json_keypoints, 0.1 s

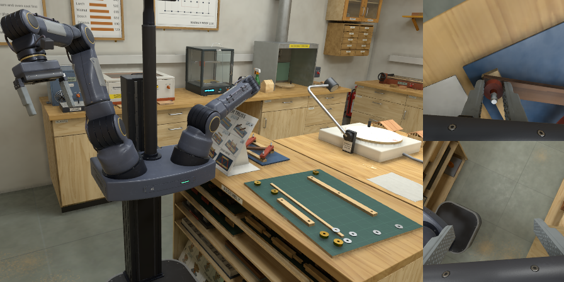R 253 -389 441, 35 20 -91, 50 -86 0, 110. L -319 598 47, 1 0 -100, 49 87 1, 25. Base. Camera 1236 -487 675, -80 50 -33, 51 86 4
{"right": {"points": [211.0, -413.4, 550.6, 220.6, -332.9, 440.8, 286.1, -445.2, 441.1]}, "left": {"points": [-320.3, 597.6, 166.7, -308.4, 617.7, 46.9, -330.2, 578.6, 46.5]}, "base": [0.0, 0.0, 0.000]}

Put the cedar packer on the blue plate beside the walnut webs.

{"right": {"points": [211.1, -413.2, 550.7, 220.6, -332.7, 441.0, 286.1, -445.0, 441.2]}, "left": {"points": [-320.2, 597.4, 165.9, -305.5, 622.5, 46.2, -332.7, 573.8, 45.6]}, "base": [-0.1, 0.0, 0.000]}
